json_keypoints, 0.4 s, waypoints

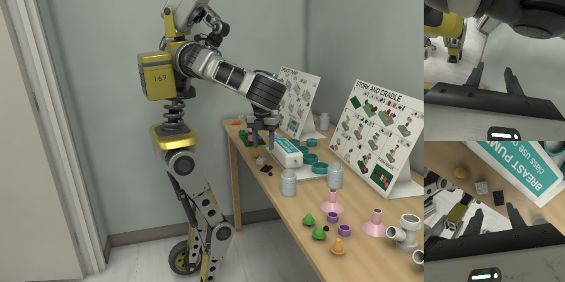R 257 -243 95, 0 0 -100, 63 -78 0, 52. L 156 203 353, -49 38 -78, 9 92 39, 46. Base. Camera -250 -1230 552, 28 89 -36, 94 -33 -9
{"right": {"points": [257.1, -242.9, 215.2, 234.4, -214.6, 95.3, 279.4, -270.4, 95.1]}, "left": {"points": [214.3, 157.5, 446.6, 158.5, 233.4, 365.3, 152.7, 173.2, 339.7]}, "base": [0.0, 0.0, 0.000]}

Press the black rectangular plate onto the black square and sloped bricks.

{"right": {"points": [257.6, -259.1, 177.4, 237.0, -229.4, 57.5, 278.1, -288.1, 57.3]}, "left": {"points": [214.7, 157.6, 446.4, 158.9, 233.5, 365.2, 153.1, 173.4, 339.5]}}
